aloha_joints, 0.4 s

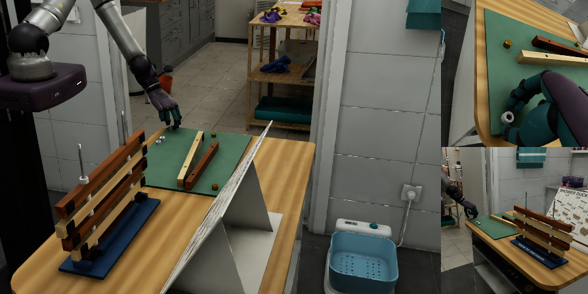R joints -84 62 -35 113 141 -10 -44, 399 271 30, 5 10 -99, 87 -49 0, 27, tips 15 26 124, 24 68 125, 7 68 126, -10 40 66, -21 40 59. Torso joints 752. Base. Camera 1011 -1160 689, -26 86 -44, 96 28 0
[-1.459, 1.084, -0.618, 1.964, 2.458, -0.182, -0.766, 0.28, 0.015, 0.026, 0.124, 0.024, 0.068, 0.125, 0.007, 0.068, 0.126, -0.010, 0.040, 0.066, -0.021, 0.040, 0.059, 0.752, 0.000, 0.000, 0.000]

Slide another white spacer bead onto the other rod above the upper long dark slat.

[-1.454, 1.104, -0.610, 1.950, 2.462, -0.186, -0.753, 0.22, 0.015, 0.030, 0.124, 0.024, 0.063, 0.125, 0.007, 0.063, 0.125, -0.010, 0.040, 0.066, -0.021, 0.040, 0.059, 0.752, 0.000, 0.000, 0.000]
